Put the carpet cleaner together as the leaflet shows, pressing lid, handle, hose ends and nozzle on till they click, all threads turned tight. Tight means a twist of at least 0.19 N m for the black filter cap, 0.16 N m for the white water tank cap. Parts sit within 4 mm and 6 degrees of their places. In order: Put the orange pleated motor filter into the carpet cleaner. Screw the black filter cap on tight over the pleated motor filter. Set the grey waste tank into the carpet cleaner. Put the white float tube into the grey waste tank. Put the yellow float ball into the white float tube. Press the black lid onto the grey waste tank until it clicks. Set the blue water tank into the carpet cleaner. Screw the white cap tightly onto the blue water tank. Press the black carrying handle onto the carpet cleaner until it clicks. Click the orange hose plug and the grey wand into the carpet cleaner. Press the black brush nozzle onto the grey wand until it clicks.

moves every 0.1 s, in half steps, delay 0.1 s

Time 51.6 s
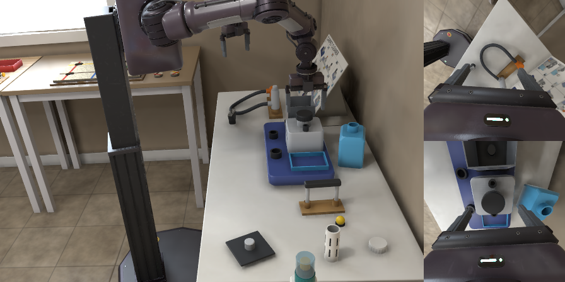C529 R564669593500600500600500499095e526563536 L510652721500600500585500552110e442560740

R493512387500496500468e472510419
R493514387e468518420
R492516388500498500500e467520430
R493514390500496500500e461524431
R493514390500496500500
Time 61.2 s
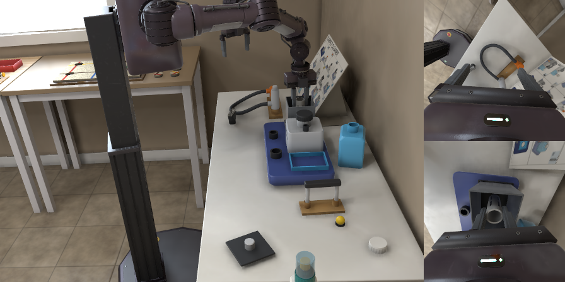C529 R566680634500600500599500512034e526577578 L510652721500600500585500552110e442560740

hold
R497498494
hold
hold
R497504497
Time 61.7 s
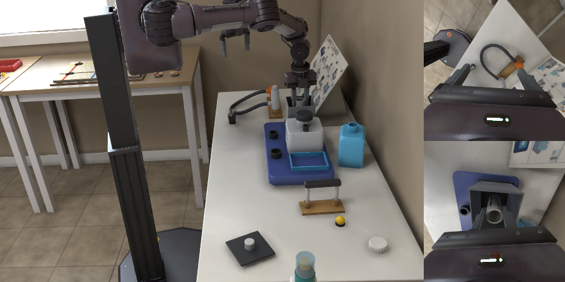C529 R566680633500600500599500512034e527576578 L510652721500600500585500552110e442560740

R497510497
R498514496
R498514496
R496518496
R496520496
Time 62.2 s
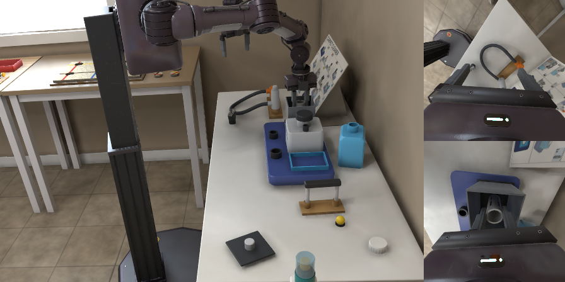C529 R566683633500600500599500512034e526579579 L510652721500600500585500552110e442560740

R497512497
hold
hold
R497500497500500500510
hold
hold
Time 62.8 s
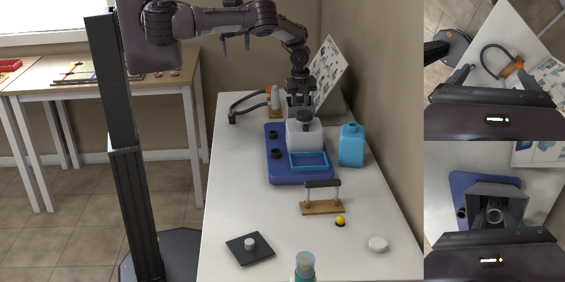C529 R566685633500600499599500512034e526580580 L510652721500600500585500552110e442560740

hold
hold
hold
R498492496
R498462496
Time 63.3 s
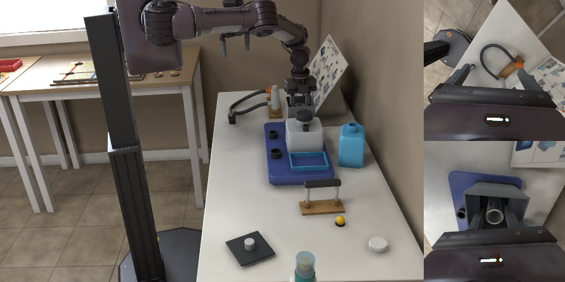C529 R566685633500600500599500512044e526580579 L510652721500600500585500552110e442560740

R497430494
R497406494
R497402486
R499418460
R500442429499498501500e506458438
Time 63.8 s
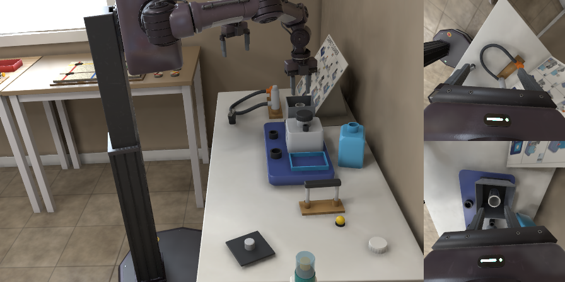C529 R566663629501600500599499512044e528567570 L510652721500600500585500552110e442560740

R504476405500496500500e506474423
R505504395501496501500e503490421
R504518394501496501500e499500422
R502520395500496500500e495502427
R502520395500496500500e491502431
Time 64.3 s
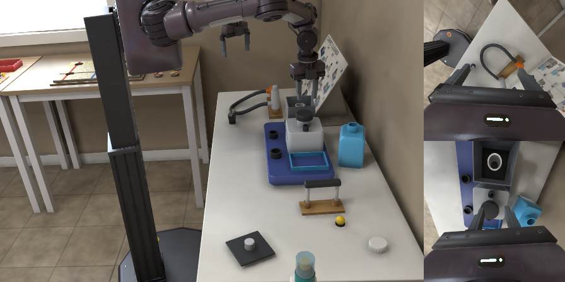C529 R567663602500600500599500516044e528562546 L510652721500600500585500552110e442560740

R502520395500496500500
R504520394500496500500
R505522395500496500500
R504522397500496500500
R504524397e478522444
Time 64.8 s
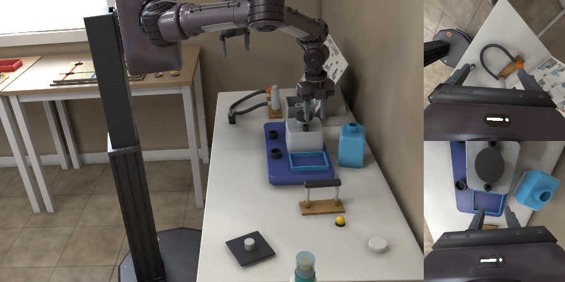C529 R569669574500600500598500520044e523564527 L510652721500600500585500552110e442560740

R504524397500496500500
R504524397e476524453
R504522397500496500500e473526453
R502522395500496500500e476520464
R502522398500496500500e476522467
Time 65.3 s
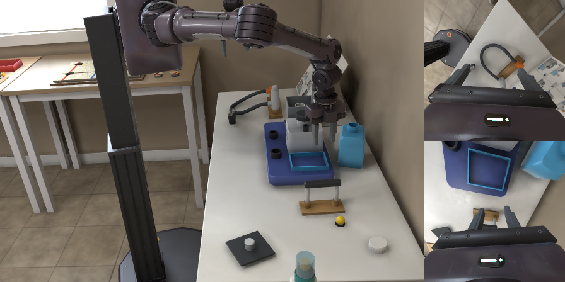C529 R570676546500600500597500523044e515570512 L510652721500600500585500552110e442560740

R504522399499496499500e478526471
R502524398499496499500e481520477
R504526399500496500500
R504536402
R503546409500498500500
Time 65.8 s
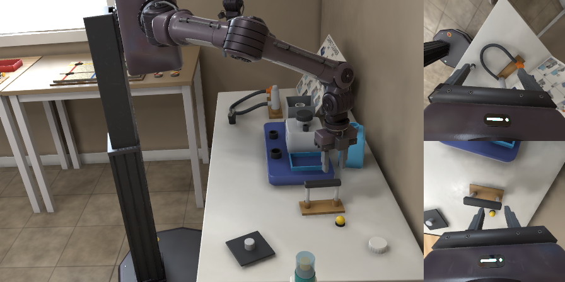C529 R572684518499600500596501527044e509575505 L510652721500600500585500552110e442560740

R503562421499496499500
R502574436
R500570456
R499558472
R498532487
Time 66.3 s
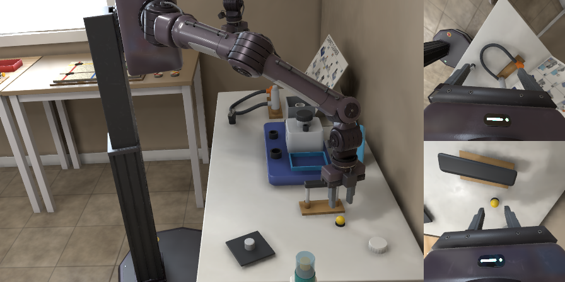C529 R573702502499600500596501529044e513587511 L510652721500600500585500552110e442560740

hold
hold
R497498500
hold
R499498501500498500500
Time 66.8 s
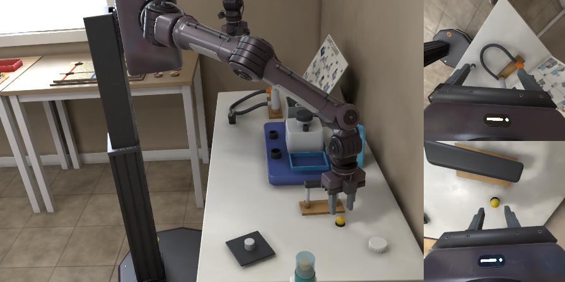C529 R573704501500600500596500528044e513588511 L510652721500600500585500552110e442560740

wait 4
R496498502
hold
R497498503
hold
hold
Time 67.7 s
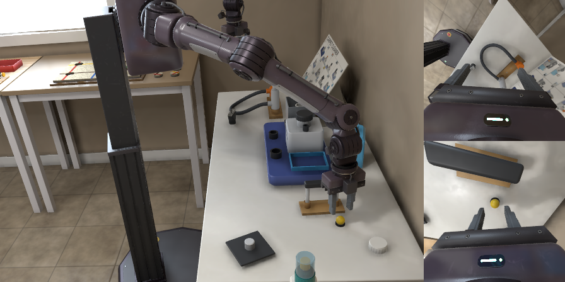C529 R573704502500600500596500529044e513587511 L510652721500600500585500552110e442560740

hold
R497520500
R499540501
R500548503
R500540503501500499500
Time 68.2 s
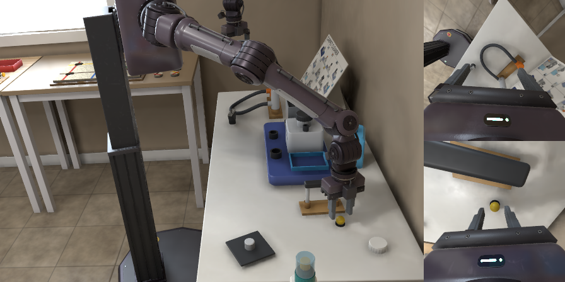C529 R573711502500600500596500529044e514594516 L510652721500600500585500552110e442560740

R499522501
R497506500
hold
R494498500500500500479
hold
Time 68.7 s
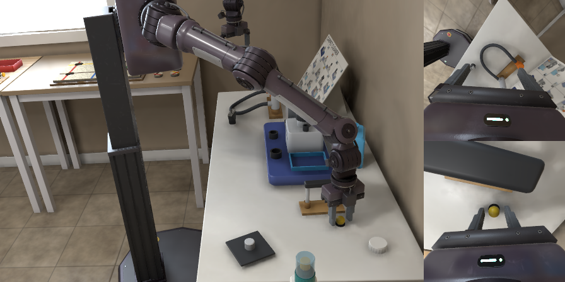C529 R573714502500600500596500529044e515597518 L510652721500600500585500552110e442560740

hold
hold
hold
hold
R497496500
hold
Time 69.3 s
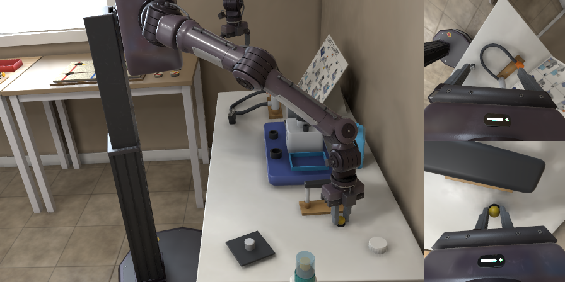C529 R573714502500600500596500529025e515597518 L510652721500600500585500552110e442560740

hold
hold
R497464503
R496428510
R497406524
R494404538
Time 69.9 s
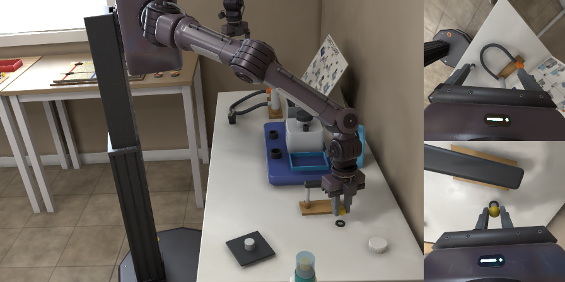C529 R573702505500600500596500529025e512586510 L510652721500600500585500552110e442560740

R495404550
R495412558
R493436575
R492460594
R492472602
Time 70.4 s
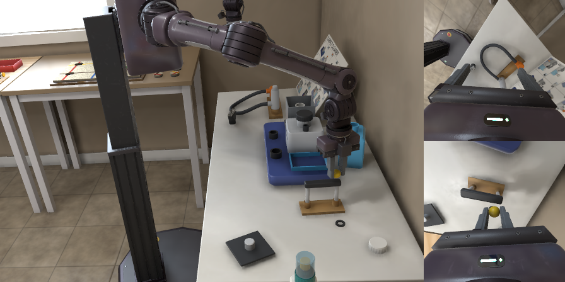C529 R572682523500600500596500529025e509576505 L510652721500600500585500552110e442560740

R492474605e525488529
R491474604e529488533
R492474602e531494537
R492474602e533492544
R492474602
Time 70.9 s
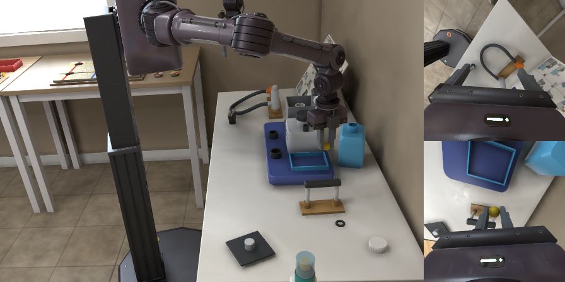C529 R570675552500600500596500529025e516573513 L510652721500600500585500552110e442560740

R492474602
R491476601
R491474601
R491474601
R492478602
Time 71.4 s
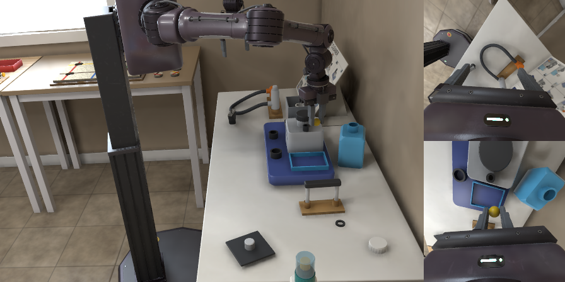C529 R569668580500600500596500529025e524572527 L510652721500600500585500552110e442560740

R492482602e527494583
R492486602e524482588
R492490602e519484594
R492494602
R492496602
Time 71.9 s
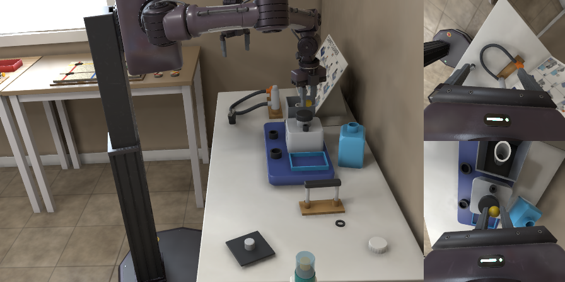C529 R567665609500600500596500529025e529570551 L510652721500600500585500552110e442560740

R492500602
R492506596
R493518575
R493530548
R495530520
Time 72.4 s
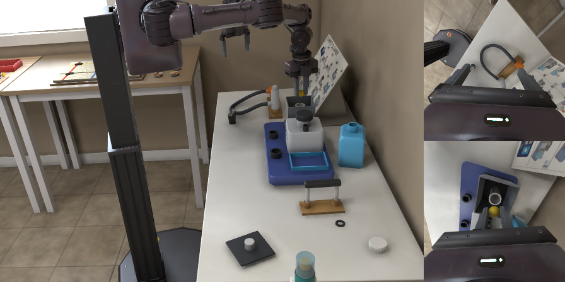C529 R565669632500600500596501529025e528575573 L510653721500600500585500552110e442560740

R499524501
R500520494
R498518496
R496510499
hold
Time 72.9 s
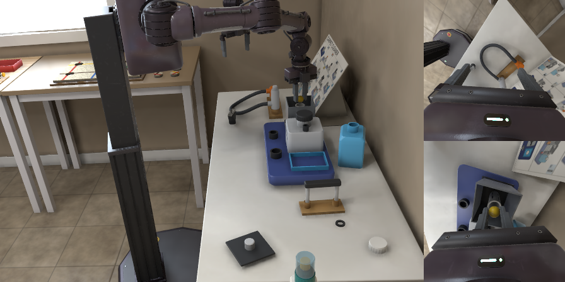C529 R566675633500600500596500529025e527578575 L510652721500600500585500552110e442560740

R497498497
hold
hold
hold
hold
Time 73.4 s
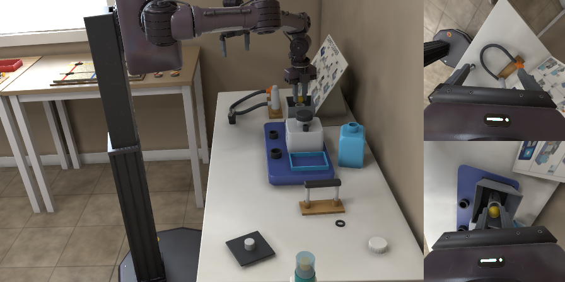C529 R566675633500600500596500529025e527578575 L510652721500600500585500552110e442560740

R498500496
hold
R497498494
hold
hold
R497504497
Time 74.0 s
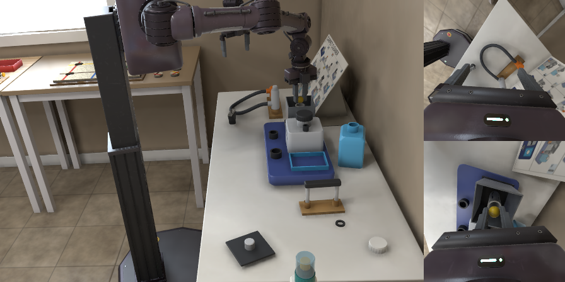C529 R566675633500600500596500529025e527578574 L510652721500600500585500552110e442560740

R497510497499500499500
R497510497
R497508497
R498510496
R498510496
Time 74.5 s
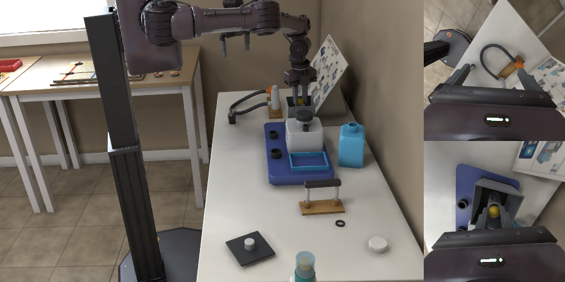C529 R566678633500600500596500529025e527580576 L510652721500600500585500552110e442560740

hold
R496500496
hold
hold
R497498497500500500508
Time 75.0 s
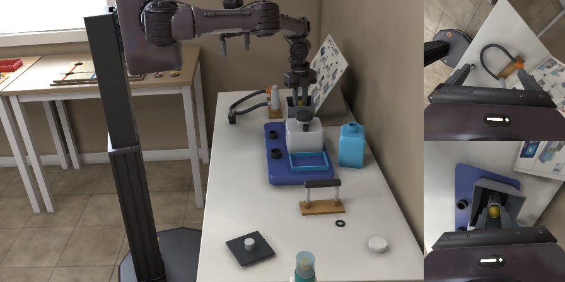C529 R566679633500600500596500529025e527580576 L510652721500600500585500552110e442560740

hold
hold
hold
R498494496
R498464496
R497432492e507458490
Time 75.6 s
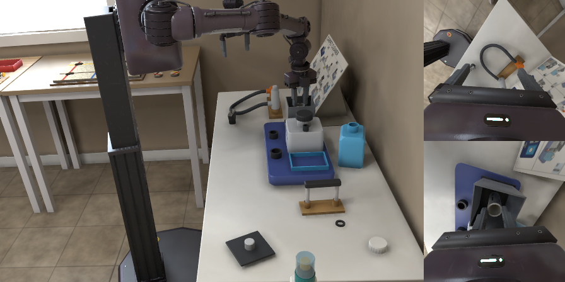C529 R566678633500600499596500529033e527579575 L510652721500600500585500552110e442560740

R493420469
R488430442e511448436
R486462416e507458419
R482496399501500501517e503478409
R482514393e497494410
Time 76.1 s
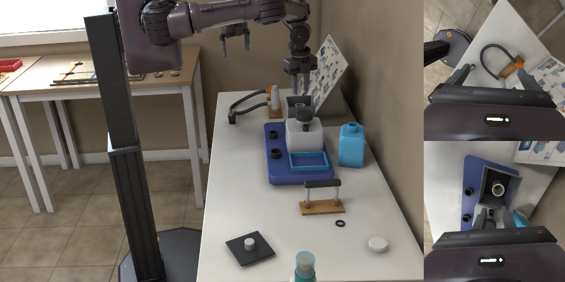C529 R564663619501600500596499529033e529567555 L510652721500600500585500552110e442560740

R482518396
R481518397
R481516397
R482518396
R482520396
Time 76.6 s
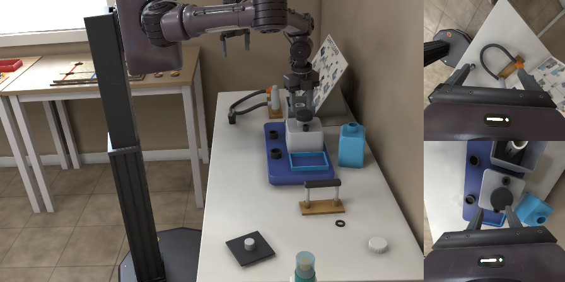C529 R559668591500600500596500529050e524567529 L510652721500600500585500552110e442560740

R482522396e468502432
R484524397e465500437
R484524397
R482524399
R482524399
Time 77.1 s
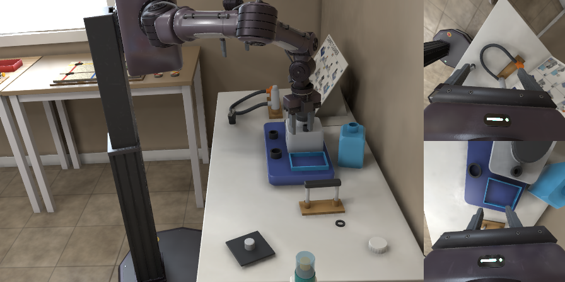C529 R555674563500600500596500529050e513569510 L510652721500600500585500552110e442560740

R482524399e451520444
R482524399e450526451
R481524397e449524455
R482524399e452520461
R482522399
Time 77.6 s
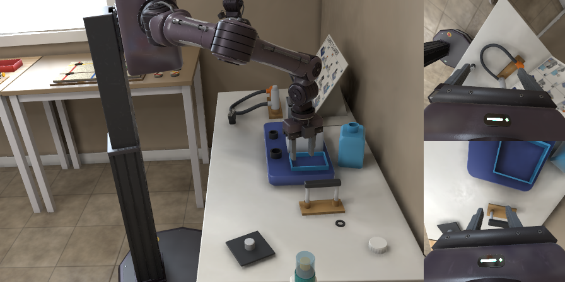C529 R551681535500600500596500529050e498574495 L510652721500600500585500552110e442560740

R482524399
R484526400
R483528402
R484530403
R484534403
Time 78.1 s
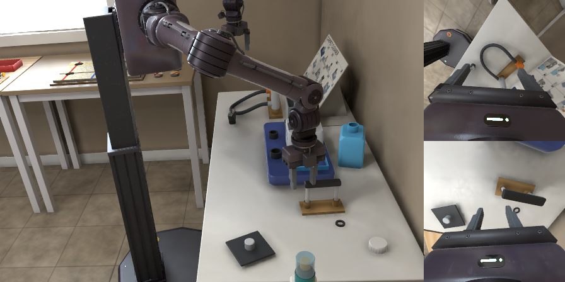C529 R546689507500600500596500529050e487577489 L510652721500600500585500552110e442560740

R484534403
R483534404
R483534407
R486530418
R489522438
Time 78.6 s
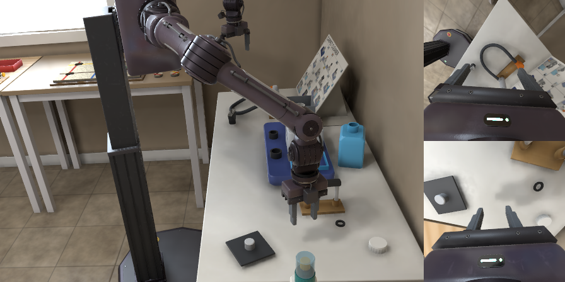C529 R542699481500600500596500529050e487579489 L510652721500600500585500552110e442560740

R493510466
hold
hold
hold
hold
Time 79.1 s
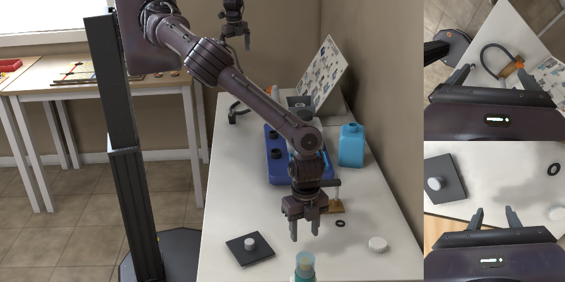C529 R542701474500600500596500529050e487580489 L510652721500600500585500552110e442560740

hold
R497498503
R497498506
R499498504
hold
R499498501
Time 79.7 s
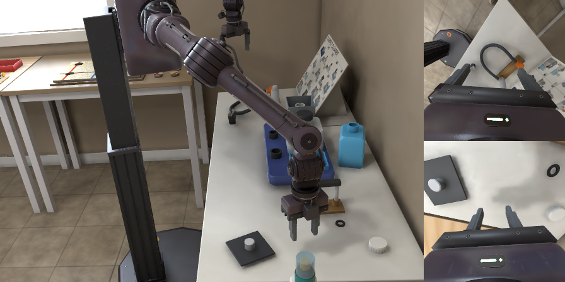C529 R542701475500600500596500529050e487580489 L510652721500600500585500552110e442560740

hold
B500503497
B501512486
B503525468
B506538452
B508546442
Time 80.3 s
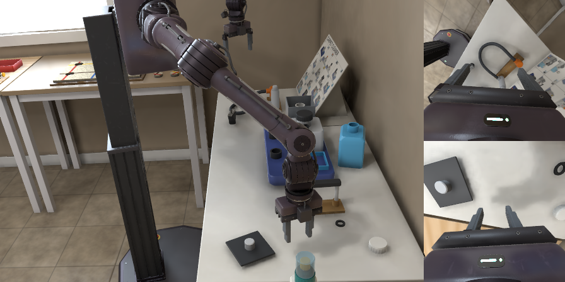C529 R532702474500600500597500523050e476580494 L517652721500600501589499546110e453560748

B508547441
B507543446
B505534457
B503520474
hold
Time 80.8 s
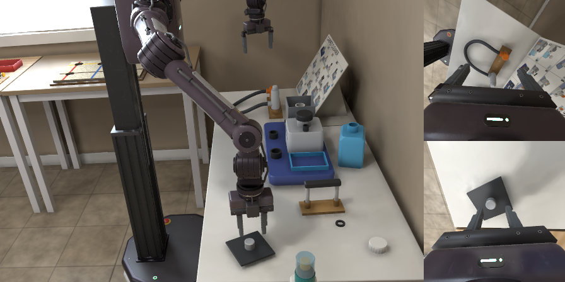C529 R504700481500600499600500503050e455580508 L537653727500600500596500528110e478560762

hold
hold
hold
hold
hold
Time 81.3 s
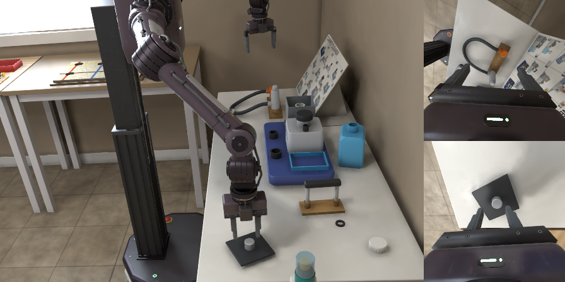C529 R503701479500600500600500503050e455580508 L537652724500600501596499528110e477560761

hold
hold
hold
R504518501500498500500
R509538503500496500500
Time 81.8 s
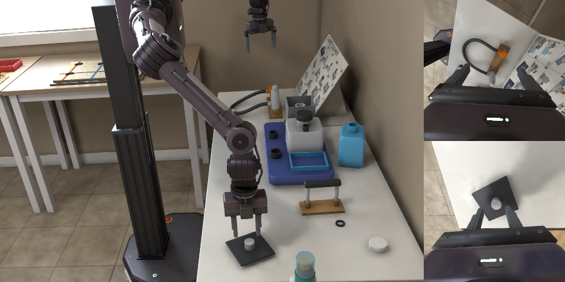C529 R504701479500600500600500503050e457581508 L538652725500600500596500528110e477560761

R507552504
R503552503
R499532501
hold
hold
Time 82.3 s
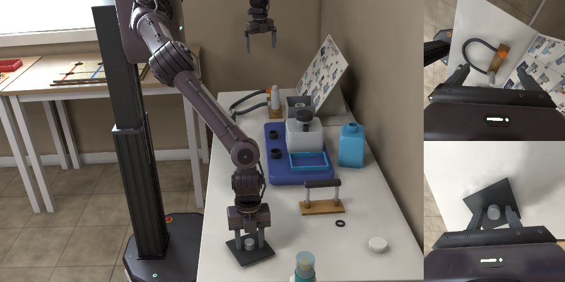C529 R506713480500600500600500505050e463587511 L538652725500600500596500528110e477560762

R499498501500500500466
hold
hold
hold
hold
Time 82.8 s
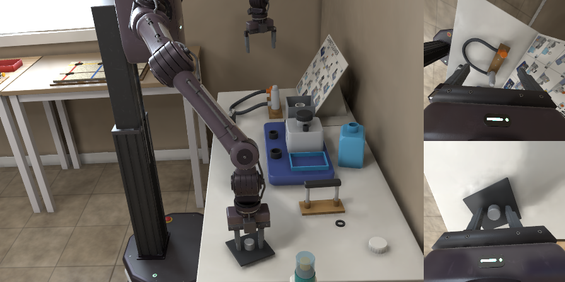C529 R505713480500600500600500505046e464587511 L538652725500600500596500528110e477560761

hold
hold
hold
hold
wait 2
R500466511
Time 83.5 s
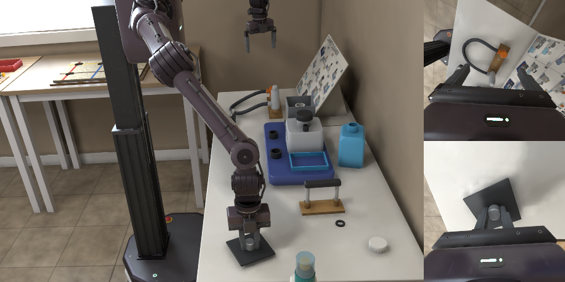C529 R506713480500600500600500505026e464587511 L538652725500600500596500528110e477560761

R508438527500502500500
R519434553500506500500
R528446578500506500500
R534454592500506500500
R536460596500508500500
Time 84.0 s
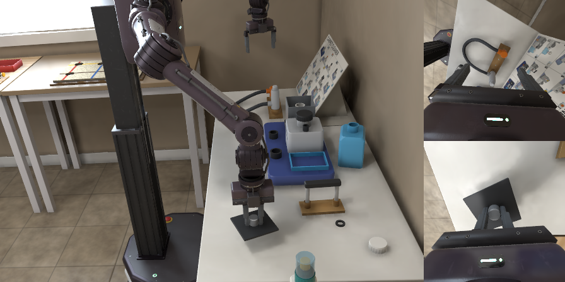C529 R512698495500600500600500500026e456580508 L537652725500600500596500528110e477560761

R536464594500508500500
R536464594501508501500
R534462595501508501500
R534464595500508500500
R534464592500508500500
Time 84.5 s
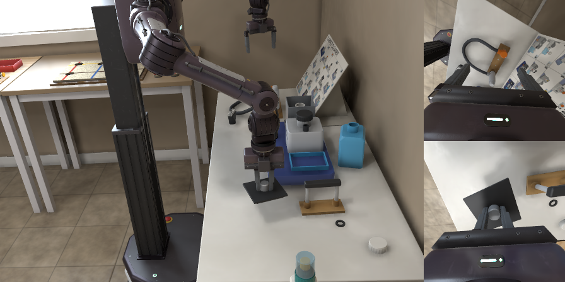C529 R522688521500600500600500492026e460579509 L538652725500600500596500528110e477560761

R536462594501506499500
R534464595501506499500
R533464594500508500500
R534464592500508500500e565492528
R536464594500508500500
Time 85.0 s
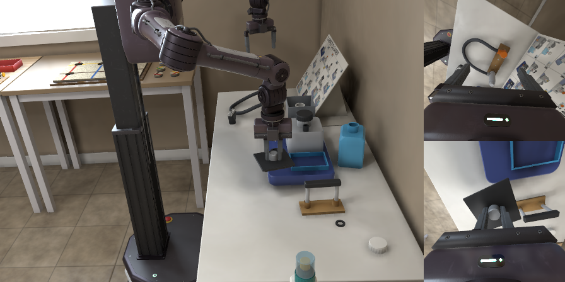C529 R532679547501600500599499485026e473578514 L538652725500600500596500528110e477560762

R534462592501506501500
R534462592501506501500
R534464592500508500500
R534464592500508500500e568488553 Le506498497
R533466594501508499500e569470561 Le506500497
